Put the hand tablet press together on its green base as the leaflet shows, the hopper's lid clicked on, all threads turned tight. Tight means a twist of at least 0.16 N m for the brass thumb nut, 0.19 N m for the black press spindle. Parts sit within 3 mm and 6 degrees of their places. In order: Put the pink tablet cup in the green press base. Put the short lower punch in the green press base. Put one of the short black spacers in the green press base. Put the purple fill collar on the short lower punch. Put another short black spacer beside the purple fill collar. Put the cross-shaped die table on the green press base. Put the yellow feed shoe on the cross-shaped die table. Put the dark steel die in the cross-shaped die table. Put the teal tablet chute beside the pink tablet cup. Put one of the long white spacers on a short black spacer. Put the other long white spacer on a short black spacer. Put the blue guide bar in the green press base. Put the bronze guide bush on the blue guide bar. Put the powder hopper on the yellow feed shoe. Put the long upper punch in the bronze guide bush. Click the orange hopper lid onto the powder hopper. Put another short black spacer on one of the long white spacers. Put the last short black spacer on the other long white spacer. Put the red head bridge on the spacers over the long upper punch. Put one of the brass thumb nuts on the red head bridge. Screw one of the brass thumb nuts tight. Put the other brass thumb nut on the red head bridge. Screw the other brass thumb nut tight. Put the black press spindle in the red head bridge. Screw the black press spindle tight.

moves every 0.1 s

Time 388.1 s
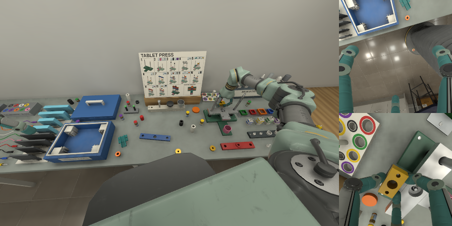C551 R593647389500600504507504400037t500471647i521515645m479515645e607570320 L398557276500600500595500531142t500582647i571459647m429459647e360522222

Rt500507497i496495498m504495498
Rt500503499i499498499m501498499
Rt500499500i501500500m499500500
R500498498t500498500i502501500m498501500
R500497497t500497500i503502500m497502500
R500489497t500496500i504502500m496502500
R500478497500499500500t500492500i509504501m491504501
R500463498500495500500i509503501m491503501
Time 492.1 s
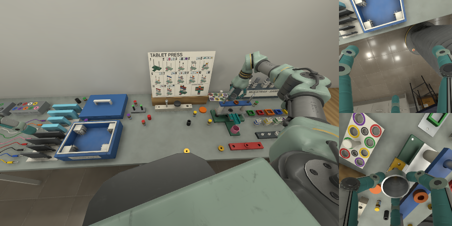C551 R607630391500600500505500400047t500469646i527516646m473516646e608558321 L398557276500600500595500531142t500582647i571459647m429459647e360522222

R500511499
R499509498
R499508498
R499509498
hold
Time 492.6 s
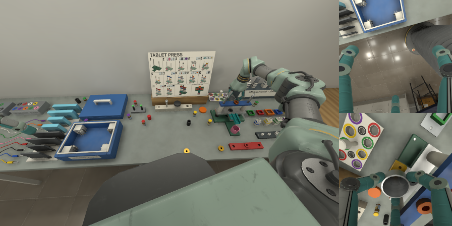C551 R607636391500600500504500400047t500469646i527516646m473516646e608561321 L398557276500600500595500531142t500582647i571459647m429459647e360522222

R500502499
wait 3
Rt500504499i495498498m505497498
Rt500501500i499500500m501500500
Rt500498500i501501500m499501500
R500497498t500497500i502501500m498501500
R500489498t500496500i503501500m497502500
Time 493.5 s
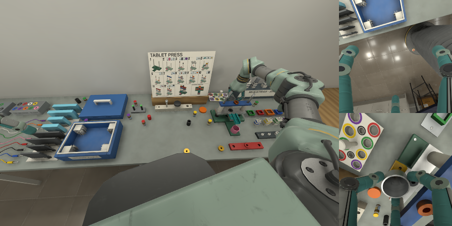C551 R607636391500600500505500400052t500466646i529517646m471517646e607562321 L398557276500600500595500531142t500582647i571459647m429459647e360522222

R499478498
R494465498500502500500t500498500i502501500
R488456498500504500500
R474454498500506500500
R458459498500508500500
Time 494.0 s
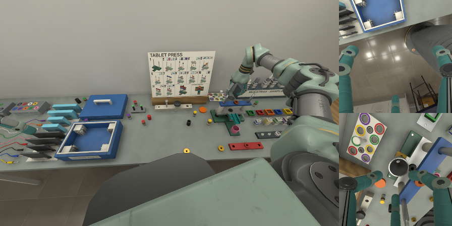C551 R601619391500600501499501400056t500464646i531518646m469518646e610554320 L398557276500600500595500531142t500582647i571459647m429459647e360522222

R441469499500510500500t500503499i496498499m504497499
R431478499500512500500t500502500i498499500m502499500
R425487499500513500500i498499500m502499500
R423494499499514500500t500504500i494497499m506497499
R423501499499514500500t500504501i497498501m503498501
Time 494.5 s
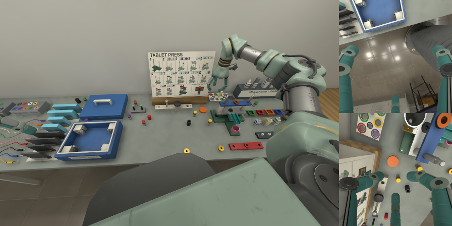C551 R568612391501600500479500402047t500468646i527516645m473516646e602551326 L398557276500600500595500531142t500582647i571459647m429459647e361522222

R423505499500514501500i497499501m503498501
R424509499500515501500t500499500i501501501m499500501
R425512499500515501500t500504499i495497499m505497499
R425515500500514500500t500504500i497498500m503498500
R426517500500514500500t500502499i497498499m503498499
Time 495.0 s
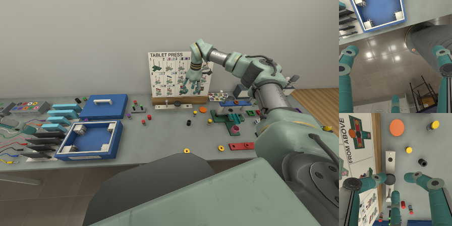C551 R532617391501600500457500410038t500473646i523514646m477513646e581556337 L399557276500600500595500531142t500582647i571459647m429459647e361522222

R426519501501513500500t500505499i494496498m507496498
R428521501501512501500t500501500i499499500m501499500
R435522502501510501500t500504500i496498499m504498499
R445522502500508500500t500499501i502501501m497502501
R461519503500506500500i502501501
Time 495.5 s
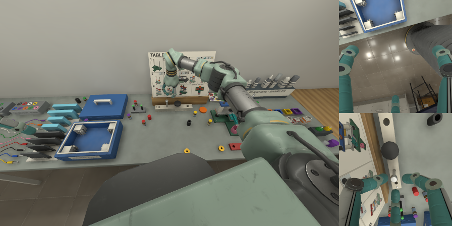C551 R501628393501600500442500419032t500475646i520512645m480512646e552563341 L399557276500600500595500531142t500582647i571459647m429459647e361522222

R475515503
R489508502501502501500
hold
hold
hold
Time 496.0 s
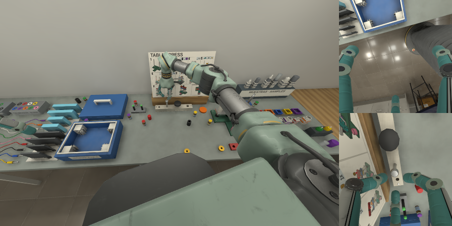C551 R496631394500600500440500420036t500474646i522513646m478513646e543565340 L399557276500600500595500531142t500582647i571459647m429459647e361522222

hold
hold
hold
R502499499
R503499499
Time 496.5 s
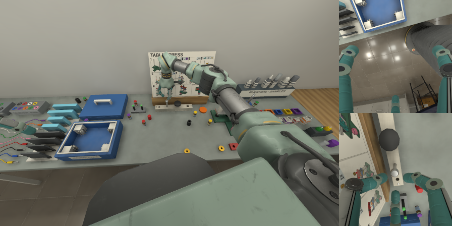C551 R497631394500600500440500420036t500474646i522513646m478513646e543565340 L399557276500600500595500531142t500582647i571459647m429459647e361522222

hold
hold
hold
R501506499
R500514499
R500522499
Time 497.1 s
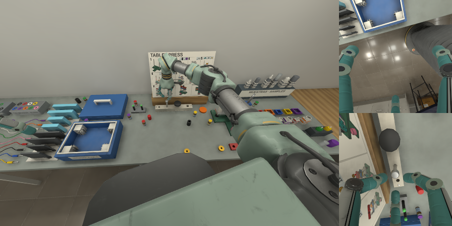C551 R496634394500600500440500420036t500474646i522513646m478513646e542566340 L399557276500600500595500531142t500582647i571459647m429459647e361522222

R500525499t500504500i497498500m503499500
R500523499t500505500i496498500m503498500
R501518499t500505500m503498500
R502509499t500505500i496498500m503498500
Rt500505500i496498500m503498500
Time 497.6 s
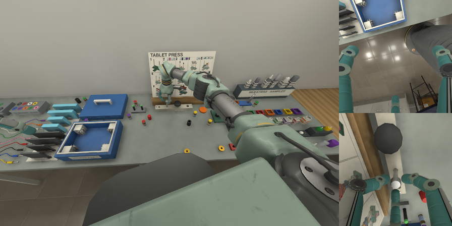C551 R496644394500600500440500420026t500480646i518511646m481511646e538572338 L399557276500600500595500531142t500582647i571459647m429459647e361522222

Rt500505500i496498500m503498500
Rt500505500i496498500m504498500
Rt500505500i496498500
Rt500502499i497498499m502499499
Rt500506496i491494495m509495495
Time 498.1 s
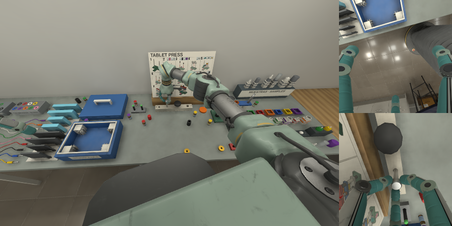C551 R496644395500600500440500420019t500485647i515509647m483510647e538572338 L399557276500600500595500531142t500582647i571459647m429459647e361522222

R501497498t500511494i485491491m515491492
R501489498t500512493i484491490m516491491
R502478498t500512494i485491491
R504466498m515492492
R508458497t500511495
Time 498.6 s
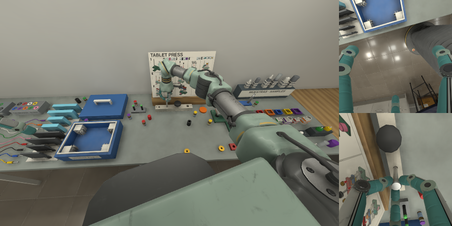C551 R496638394500600500440500420016t500486646i514508646m484509646e541568339 L399557276500600500595500531142t500582647i571459647m429459647e361522222

R519455496
R534457494
R549458491
R558457489
R563456489e559479493
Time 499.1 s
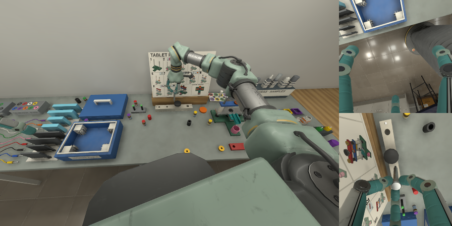C551 R512618392500600501440501420016t500486646i514508646m484509646e563557341 L399557276500600500595500531142t500582647i571459647m429459647e361522222

R565458488
R565460488
R566461488
R566463489
R567465488
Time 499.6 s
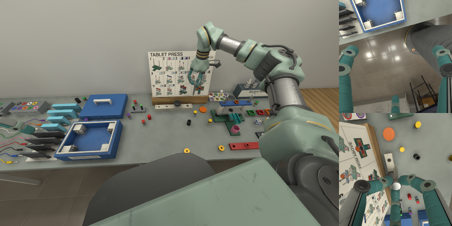C551 R543599387500600501440500420016t500486646i514508646m484509646e589546333 L399556276500600500595500531142t500582647i571459647m429459647e361522222

R568467488
R570469487
R571472487
R571475487
R572482488
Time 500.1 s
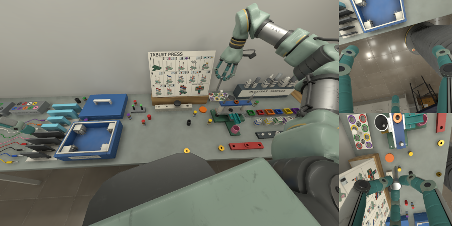C551 R575585381499600500440500420016t500486646i514508646m484509646e609539320 L398556276500600500595500531142t500582647i571459647m429459647e361522222

R571489488
R566501488
R556513490
R542526492
R528534494
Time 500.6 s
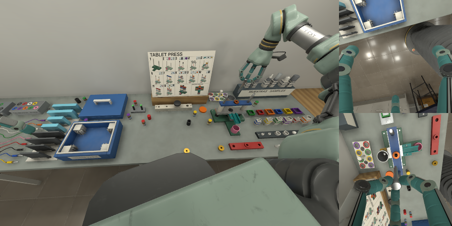C551 R604588377499600500440500420016t500486646i514508646m484509646e620541309 L398556276500600500595500531142t500582647i571459647m429459647e360522223

R515533496
R506526497
R501514498
hold
hold
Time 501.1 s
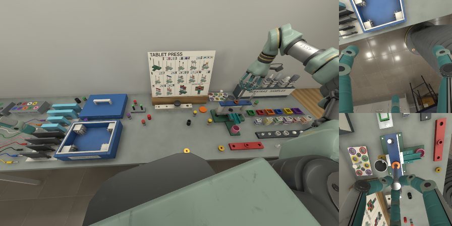C551 R608599376500600500440500420016t500486646i514508646m484509646e622546307 L398556276500600500595500531142t500582647i571459647m429459647e360522222

hold
hold
R499498499
R498498499
hold
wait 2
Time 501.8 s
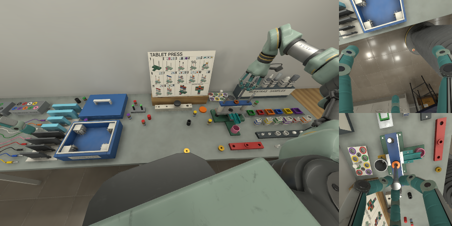C551 R608599376500600500440500420016t500486646i514508646m484509646e622546307 L398556276500600500595500531142t500582647i571459647m429459647e360522222

R500504498500500501500
R500509498499500501500
R501512499499500501500
R500509499
R500508499
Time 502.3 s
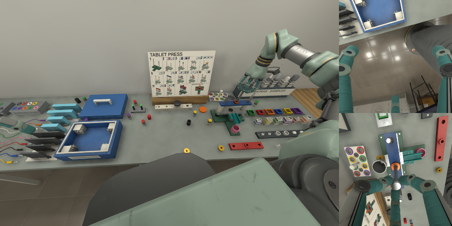C551 R608604376499600499440498420016t500486646i514508646m484509646e622547307 L398556276500600500595500531142t500582647i571459647m429459647e360522222

R499507498
Rm516493491
hold
hold
R500508499
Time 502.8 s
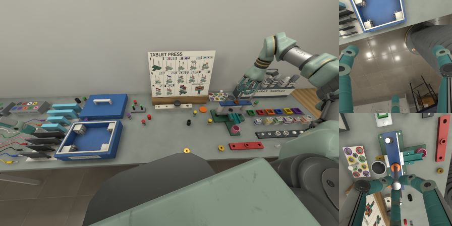C551 R608606376499600499440498420016t500486646i514508646m485509645e622548307 L398556276500600500595500531142t500582647i571459647m429459647e360522223

R500518499
R500526498
R500528498
R499529498
R499527499
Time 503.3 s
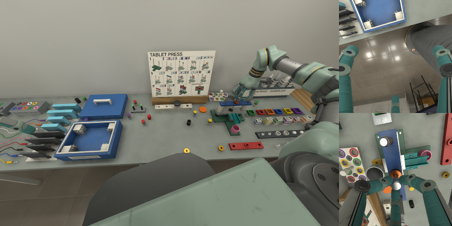C551 R608619376499600499440498420016t500486646i514508646m485509645e622552307 L398556276500600500595500531142t500582647i571459647m429459647e360522222

R499521499
R500515499
R499507498
R499502498
Ri484492491m514493492
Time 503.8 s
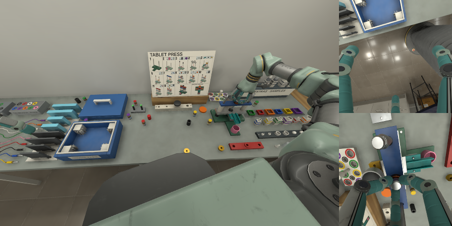C551 R608625376498600499440498420016t500486646i514508646m485509645e622554308 L398556276500600500595500531142t500582647i571459647m429459647e361522223

hold
R500499499
hold
Rt500508496i488494494m511494495
Rt500503499i496498498m504498499
Rt500499500i501500500m499500500
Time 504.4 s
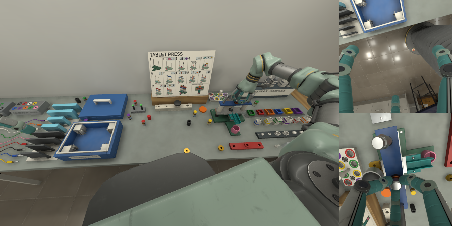C551 R608625376498600499440498420017t500485646i514508646m485509645e622554308 L398556277500600500595500531142t500582647i571459647m429459647e361522223

Rt500498500i502501500m498501500
R500498499t500500499i499500500m500500499
R500490499t500499500i500500499m500500499
R499479499t500496500i503502500m497502500
R496465500t500487500i511506500m489507501
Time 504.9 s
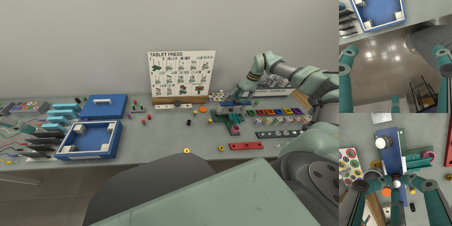C551 R608623376499600499440498420020t500483646i516509646m483510645e622553308 L398556276500600500595500531142t500582647i571459647m429459647e360522222

R491456501t500494500i505503500m495503501
R481451505t500490500i508505500m491505501
R470451509t500495500i504502500m496502500
R459460514t500492500i506504500m495503500
R453473516500500499500m498501500
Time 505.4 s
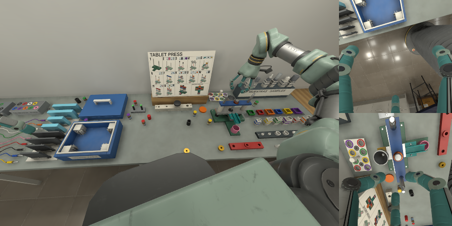C551 R598602380499600499440499420046t500469646i526515646m472516646e618547313 L398556277500600500595500531142t500582647i571459647m429459647e360522223

R450491517t500494500i506503500m496502500
R451505517m496502500
R454524515t500495500i505503500m495503500
R458539514t500496500i504502500
R465553511t500496500i504502500m496502500
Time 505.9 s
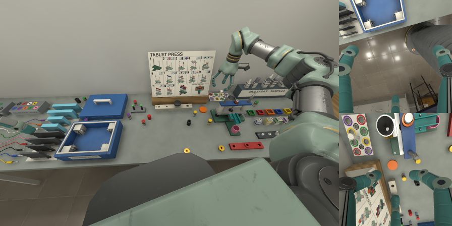C551 R576607388500600499440499420061t500461646i533519646m467519646e605549324 L398556276500600500595500531142t500582647i571459647m429459647e361522222

R472561509501500500500
R480567506
R486567504
R492562502
R496553500501500500500
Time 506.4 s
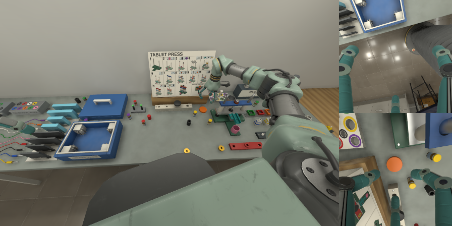C551 R567637392500600499440499420066t500459646i536520646m464520646e596565329 L398556276500600500595500531142t500582647i571459647m429459647e361522222

R498540499
R499527499
R500513499
R501504499
hold
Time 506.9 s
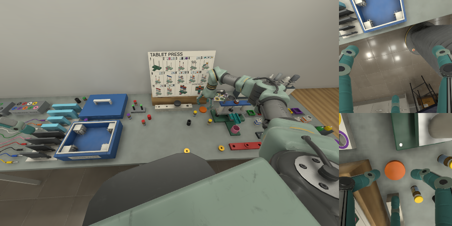C551 R566650392500600500440500420066t500459646i536520646m464520646e592572329 L398556276500600500595500531142t500582647i571459647m429459647e361522222

R500498498
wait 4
R501499499
hold
hold
hold
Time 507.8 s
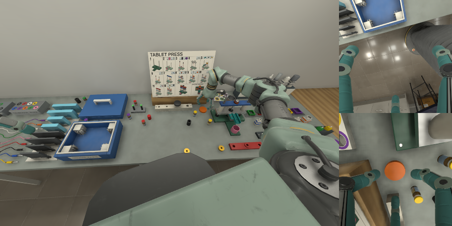C551 R566650392500600500440500420066t500459646i536520646m464520646e593572329 L398556276500600500595500531142t500582647i571459647m429459647e361522222

R500507498
R500516498
R500526498
R500530499t500504500i497498500m503499500
R500528499i496498500m504498500
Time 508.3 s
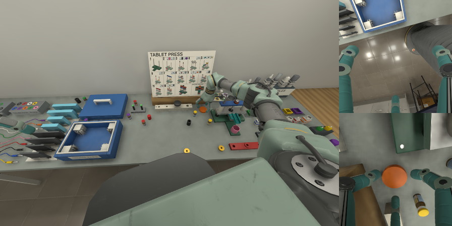C551 R566660392500600500440500420063t500461646i535520646m465520646e590577329 L398556276500600500595500531142t500582647i571459647m429459647e361522222

R500522498t500504500i496498500
R500511498t500504500i496498500m504498500
R500504498t500504500i496498500m504498500
Rt500504500i496498500
Rt500504499i495497499m505497499
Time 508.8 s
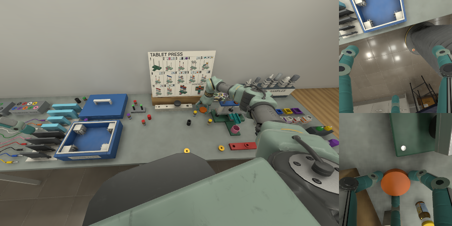C551 R566665392500600500440500420055t500465647i531518647m469518646e587580329 L399556276500600500595500531142t500582647i571459647m429459647e361522222

Rt500512497i484491495m515491495
Rt500520493i475485489m525485489
Rt500521492i473484487m527485488
R500497499m526485488
R501489499
R501479499
R501465499500497500500
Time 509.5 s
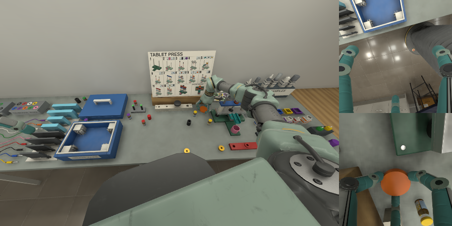C551 R566662392500600500440500420052t500467646i529517646m471517646e589578329 L398556276500600500595500531142t500582647i571459647m429459647e361522222

R502454498500494500500
R504441499500489500500
R508433498500486500500
R513429498500483500500
R518429498500481500500
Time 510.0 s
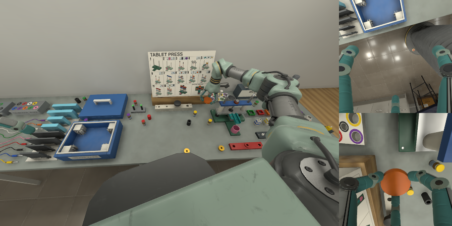C551 R569635392500600501455501411051t500467646i529517646m471517646e598563328 L398556276500600500595500531142t500582647i571459647m429459647e361522222

R526433498499480500500
R533440498499481500500
R540454498499483500500
R544470498500484500500
R548488497500485500500
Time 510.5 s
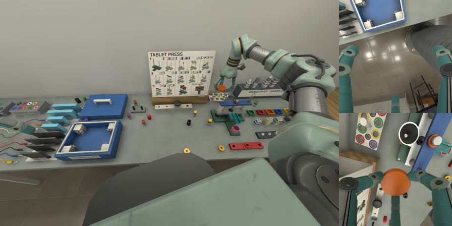C551 R585611391500600500483500401051t500467646i529517646m471517646e606549324 L398556276500600500595500531142t500582647i571459647m429459647e361522222

R551504497500486500500
R548518497500488500500
R542526498500489500500
R528526498500492500500
R517521498500494499500
